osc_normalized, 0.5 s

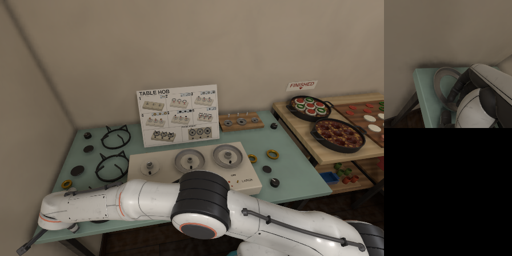R 412 767 3, 1 -1 -100, 77 64 0, 10, tips 24 44 155, 25 89 157, 9 62 105, -14 57 94, -30 55 84. Base. Camera 24 366 762, 73 -15 -67, -20 -98 0

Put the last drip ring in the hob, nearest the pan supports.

[0.002, -0.001, -0.019, 0.000, 0.000, 0.000, 0.97, 0.000, 0.025, 0.000, 0.007, -0.023, 0.001, 0.000, 0.000, 0.000, 0.000, 0.000, 0.000, 0.000, 0.000, 0.000, 0.000, 0.000, 0.000]
